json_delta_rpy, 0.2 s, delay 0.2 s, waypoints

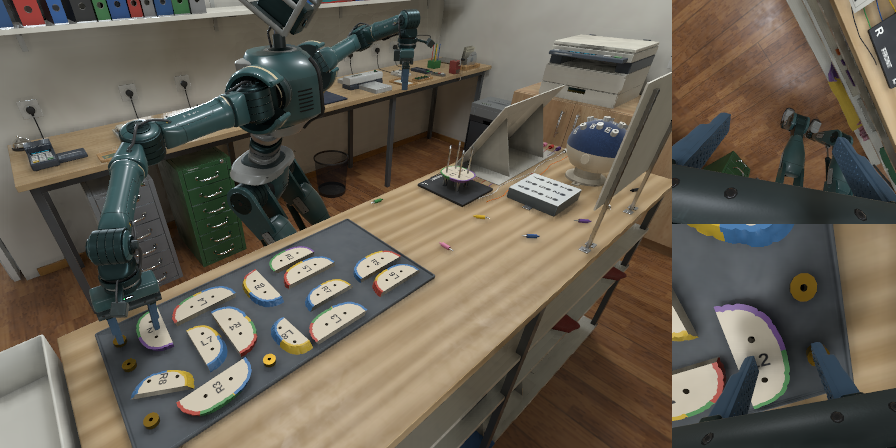R 23 -777 32, -5 -6 -100, -59 -80 8, 58. L 368 331 284, 0 0 -100, 19 -98 0, 110. Base. Camera 584 -1153 642, -26 79 -56, 95 31 -2

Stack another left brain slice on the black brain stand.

{"right": {"position": {"x": 12.9, "y": 17.6, "z": 13.5}, "rotation": {"roll": 2.9, "pitch": -2.3, "yaw": -0.5}, "grip": 0.53}, "left": {"position": {"x": -0.1, "y": -0.2, "z": 0.2}, "rotation": {"roll": 0.1, "pitch": 0.0, "yaw": -0.5}}, "base": {"forward": -0.2, "left": -0.4, "turn_left": 0.0}}
